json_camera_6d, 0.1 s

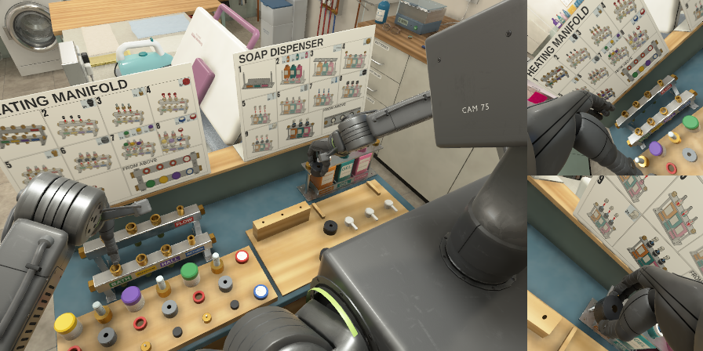R 149 -22 920, -1 72 69, -45 -62 64, 32, tips 13 17 104, 17 62 106, 4 62 106, -11 55 102, -23 56 92. L -257 100 560, -1 72 69, 46 62 -64, 81, tips 13 10 103, 18 -89 104, 3 -90 105, -11 -90 102, -24 -88 86. Base. Camera 794, 1 -72 -69
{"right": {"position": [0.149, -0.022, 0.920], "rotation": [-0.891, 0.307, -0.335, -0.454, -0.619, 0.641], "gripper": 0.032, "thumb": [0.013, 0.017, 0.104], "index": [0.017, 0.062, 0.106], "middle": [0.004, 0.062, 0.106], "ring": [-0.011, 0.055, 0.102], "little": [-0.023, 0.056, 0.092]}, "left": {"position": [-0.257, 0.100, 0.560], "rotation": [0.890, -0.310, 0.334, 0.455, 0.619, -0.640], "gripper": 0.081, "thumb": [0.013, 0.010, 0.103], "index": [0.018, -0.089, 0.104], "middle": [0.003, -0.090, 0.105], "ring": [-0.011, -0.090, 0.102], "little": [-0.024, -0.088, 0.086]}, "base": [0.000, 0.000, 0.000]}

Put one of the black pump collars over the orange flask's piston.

{"right": {"position": [0.171, -0.078, 0.936], "rotation": [-0.892, 0.309, -0.331, -0.453, -0.622, 0.639], "gripper": 0.017, "thumb": [0.014, 0.032, 0.101], "index": [0.017, 0.052, 0.104], "middle": [0.004, 0.056, 0.104], "ring": [-0.011, 0.055, 0.102], "little": [-0.023, 0.056, 0.092]}, "left": {"position": [-0.257, 0.100, 0.560], "rotation": [0.890, -0.309, 0.335, 0.456, 0.618, -0.641], "gripper": 0.081, "thumb": [0.013, 0.010, 0.103], "index": [0.018, -0.089, 0.104], "middle": [0.003, -0.090, 0.105], "ring": [-0.011, -0.090, 0.102], "little": [-0.024, -0.088, 0.086]}, "base": [0.000, 0.000, 0.000]}
